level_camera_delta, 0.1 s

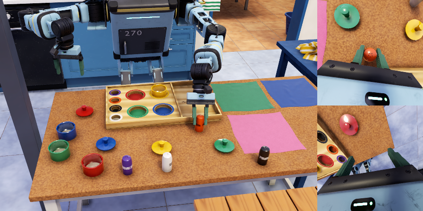R -397 679 1256, 0 100 -1, -99 0 10, 98. L 171 789 1028, -1 85 -53, -100 0 2, 34. Base. Camera 838, 0 57 82, 100 0 0

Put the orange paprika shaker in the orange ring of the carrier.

L500499500500500500494
